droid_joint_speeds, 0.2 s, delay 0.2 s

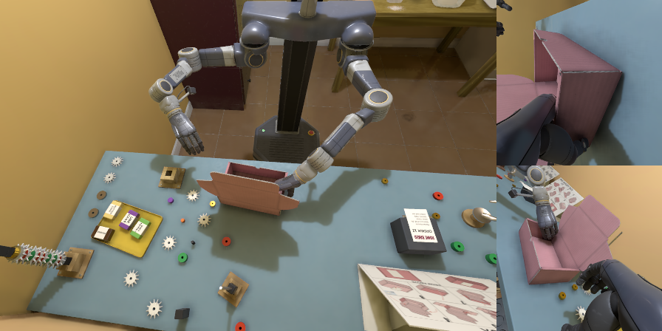R joints 79 88 -74 73 124 -67 -51, 532 -404 912, 24 20 -95, 72 61 31, 62, tips 15 8 124, 21 85 125, 4 85 125, -13 86 122, -28 88 110. L joints 6 90 -100 44 119 -39 -92, 705 -52 791, 66 -3 -75, 19 97 13, 5, tips 14 -38 124, 21 -59 126, 4 -57 125, -13 -55 122, -27 -56 109. Torso joints 391. Base. Camera 1014 -101 1641, -48 -10 -87, -11 99 -6

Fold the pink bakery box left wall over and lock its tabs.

[0.00, 0.00, 0.00, 0.00, 0.00, 0.00, 0.00, 0.35, 0.000, 0.000, 0.000, 0.000, 0.000, 0.000, 0.000, 0.000, 0.000, 0.000, 0.000, 0.000, 0.000, 0.000, 0.000, 0.00, 0.00, 0.00, 0.00, 0.00, 0.00, 0.00, 0.91, 0.000, 0.033, 0.008, 0.001, -0.029, 0.005, 0.000, -0.020, 0.003, -0.001, -0.022, 0.003, 0.001, -0.009, 0.003, 0.000, 0.000, 0.000, 0.00]
